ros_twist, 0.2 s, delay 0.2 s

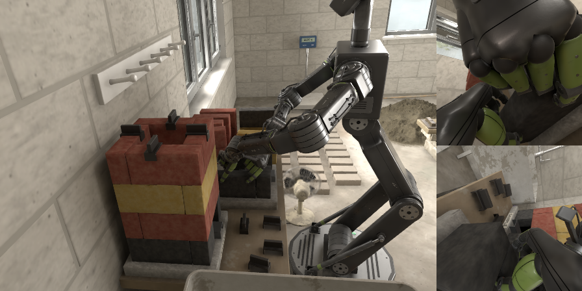R 391 286 131, 59 10 -80, -17 99 0, 32, tips 18 14 125, 16 77 125, 7 45 63, -10 43 56, -22 42 51. L 492 299 130, 45 7 -89, -18 98 -2, 33, tips 14 -13 124, 17 -77 126, 7 -45 62, -10 -43 56, -22 -42 51. Base. Camera 119 1354 813, 31 -84 -44, -95 -31 -7

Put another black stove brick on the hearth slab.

right_twist: {linear: {x: 0.000, y: 0.000, z: 0.000}, angular: {x: 0.00, y: 0.00, z: 0.00}}
right_gripper: {position: 0.018}
right_thumb: {thumb_x: -0.002, thumb_y: -0.145, thumb_z: 0.030}
right_index: {index_x: -0.011, index_y: 0.145, index_z: 0.035}
right_middle: {middle_x: 0.000, middle_y: 0.000, middle_z: 0.000}
right_ring: {ring_x: 0.000, ring_y: 0.000, ring_z: 0.000}
right_little: {little_x: 0.000, little_y: 0.000, little_z: 0.000}
left_twist: {linear: {x: -0.002, y: 0.000, z: 0.001}, angular: {x: 0.00, y: 0.00, z: 0.00}}
left_gripper: {position: 0.025}
left_thumb: {thumb_x: 0.000, thumb_y: 0.150, thumb_z: 0.030}
left_index: {index_x: -0.010, index_y: -0.145, index_z: 0.040}
left_middle: {middle_x: 0.000, middle_y: 0.000, middle_z: 0.000}
left_ring: {ring_x: 0.000, ring_y: 0.000, ring_z: 0.000}
left_little: {little_x: 0.000, little_y: 0.000, little_z: 0.000}
cmd_vel: {linear: {x: 0.000, y: 0.000}, angular: {z: 0.00}}
